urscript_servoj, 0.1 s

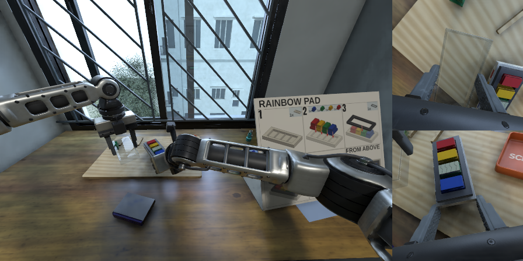R joints 81 -5 -90 85 -132 55 -132, 455 227 37, 44 56 -70, 79 -61 0, 59. L joints 102 67 -96 94 95 -95 79, 447 373 77, 0 0 -100, 79 -62 0, 59. Torso joints 230. Base. Camera 127 24 378, 84 23 -50, 26 -96 0
servoj([1.4053, -0.0801, -1.5679, 1.4809, -2.2952, 0.9662, -2.3119]) # right
rq_move(118) # right
servoj([1.7760, 1.1648, -1.6695, 1.6400, 1.6621, -1.6531, 1.3806]) # left
rq_move(117) # left
set_torso([0.230])
set_base([0.000, 0.000, 0.0000])

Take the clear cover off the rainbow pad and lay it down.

servoj([1.4041, -0.0792, -1.5687, 1.4832, -2.3000, 0.9655, -2.3085]) # right
rq_move(141) # right
servoj([1.7194, 1.1825, -1.6825, 1.6556, 1.6327, -1.5934, 1.3751]) # left
rq_move(140) # left
